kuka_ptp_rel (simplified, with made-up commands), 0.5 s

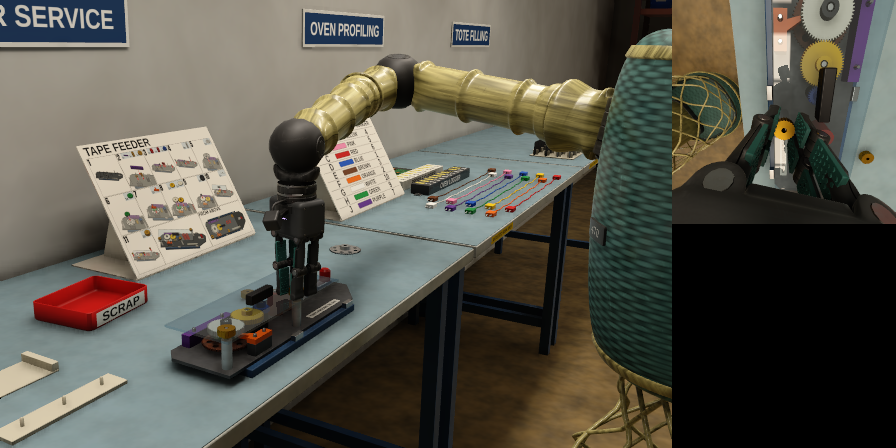R joints 100 44 76 117 93 80 -154, 643 -116 93, 0 0 -100, 72 -69 0, 22. Torso joints 616. Base. Camera 550 985 488, 3 -97 -25, -100 -3 2

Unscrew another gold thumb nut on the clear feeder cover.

PTP_REL {A1 -0.29, A2 0.08, A3 0.37, A4 -0.02, A5 -0.10, A6 0.20, A7 10.23}
GRIP(35.9)
